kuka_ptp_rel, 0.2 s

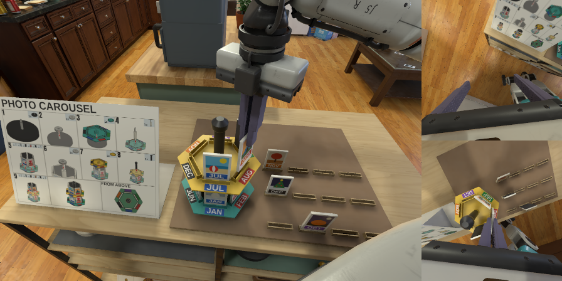R joints 100 55 -78 116 -76 106 -54, 386 -237 1063, 0 -1 -100, -89 -46 1, 5. L joints -15 132 29 95 131 -94 23, 403 363 1175, 0 0 -100, 0 -100 0, 128. Torso joints 376. Base. Head -26 44. Camera 144 -36 1349, 65 -32 -69, -44 -90 0

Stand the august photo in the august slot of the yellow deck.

R: PTP_REL {A1 -0.76, A2 -0.50, A3 -0.35, A4 0.51, A5 -0.71, A6 -1.02, A7 0.87}
R: GRIP(0.0)
L: PTP_REL {A1 0.02, A2 -0.10, A3 -0.05, A4 0.00, A5 -0.05, A6 0.00, A7 -0.06}
